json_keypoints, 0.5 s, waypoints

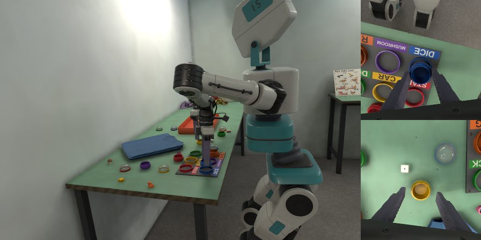R 408 -203 56, 0 1 -100, 26 97 1, 73. L 310 151 57, 7 3 -100, -34 94 0, 51. Base. Camera 104 1090 485, 30 -92 -24, -95 -29 -9
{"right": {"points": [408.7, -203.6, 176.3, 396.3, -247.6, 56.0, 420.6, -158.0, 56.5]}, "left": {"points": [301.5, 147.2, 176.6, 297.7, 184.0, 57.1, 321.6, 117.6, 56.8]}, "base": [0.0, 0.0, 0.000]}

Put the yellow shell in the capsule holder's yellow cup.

{"right": {"points": [408.2, -202.4, 154.4, 396.5, -247.4, 34.4, 420.9, -157.8, 34.4]}, "left": {"points": [301.4, 148.6, 159.4, 298.9, 182.3, 39.8, 320.8, 121.4, 39.7]}, "base": [0.2, -0.1, 0.000]}
